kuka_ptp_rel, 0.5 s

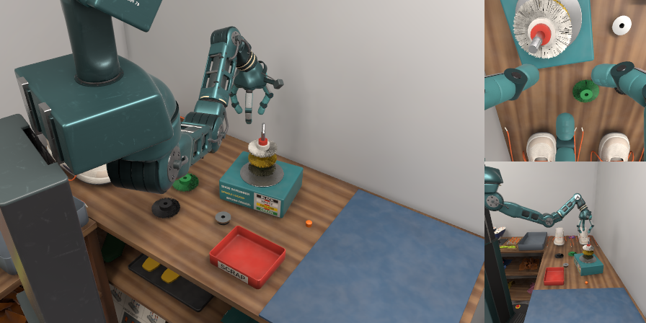R joints -40 59 69 -30 -99 -142, 563 329 1097, 0 0 -100, -98 20 0, 54, tips 0 -35 152, 30 18 152, -30 18 152. Torso joints 703. Base. Camera -193 -639 1839, 48 64 -60, 80 -60 0

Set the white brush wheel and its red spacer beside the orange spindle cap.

PTP_REL {A1 3.20, A2 3.03, A3 -9.12, A4 0.68, A5 5.64, A6 2.40}
GRIP(53.7)
